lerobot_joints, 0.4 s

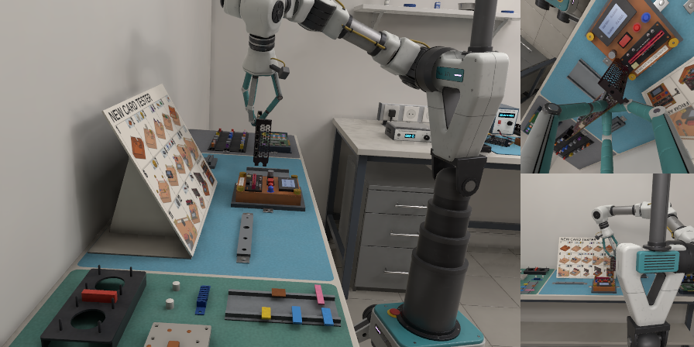R joints 119 7 -113 62 -71 104 -133, 594 -49 183, -6 -35 -93, 100 0 -7, 0, tips 0 -5 198, 2 5 198, -6 3 198. Torso joints 295. Base. Camera 812 1031 398, -20 -93 -31, -98 20 6
{"j1.pos": 119.2, "j2.pos": 7.0, "j3.pos": -113.2, "j4.pos": 61.8, "j5.pos": -70.8, "j6.pos": 103.7, "j7.pos": -133.1, "grip.pos": 0, "thumb_x.pos": 0.0, "thumb_y.pos": -5.2, "thumb_z.pos": 198.3, "index_x.pos": 1.5, "index_y.pos": 4.7, "index_z.pos": 198.4, "middle_x.pos": -6.1, "middle_y.pos": 3.0, "middle_z.pos": 198.2, "t1.pos": 295.1, "forward.pos": 0.0, "left.pos": 0.0, "turn_left.pos": 0.0}

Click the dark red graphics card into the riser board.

{"j1.pos": 119.3, "j2.pos": 7.1, "j3.pos": -113.2, "j4.pos": 62.1, "j5.pos": -70.8, "j6.pos": 103.8, "j7.pos": -133.1, "grip.pos": 8, "thumb_x.pos": 0.0, "thumb_y.pos": 9.8, "thumb_z.pos": 192.4, "index_x.pos": -15.2, "index_y.pos": -9.1, "index_z.pos": 189.4, "middle_x.pos": 11.9, "middle_y.pos": -6.5, "middle_z.pos": 190.0, "t1.pos": 295.2, "forward.pos": 18.8, "left.pos": 96.6, "turn_left.pos": 0.2}
